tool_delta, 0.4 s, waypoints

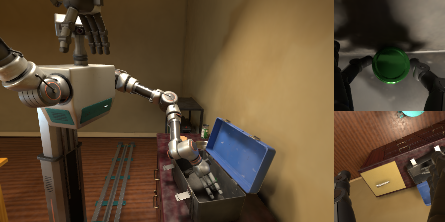R -219 -17 542, 0 100 0, 23 0 97, 126, tips 0 -75 145, 23 74 147, 0 74 147, -23 74 147. L 252 601 838, 59 81 0, -1 0 100, 58, tips 0 41 145, 23 -83 143, 0 -34 146, -23 -89 140. Base. Camera 641, 1 27 96, 100 -4 0

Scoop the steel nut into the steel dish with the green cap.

R500500500 L497497500501496502486t500475495i500500500m500534489r500500500 B500500500
